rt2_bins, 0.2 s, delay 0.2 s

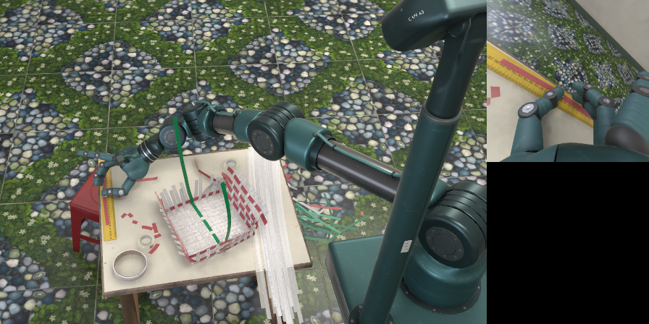R 550 699 26, -11 81 -57, 80 42 43, 13, tips 0 -16 144, 35 103 129, 12 15 147, -12 15 147, -35 100 131. Camera -636 563 1339, 67 -14 -73, -18 -98 2

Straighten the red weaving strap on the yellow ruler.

0 129 129 128 128 128 128 200 128 125 127 128 128 128 128 131 128 128 131 128 128 129 128
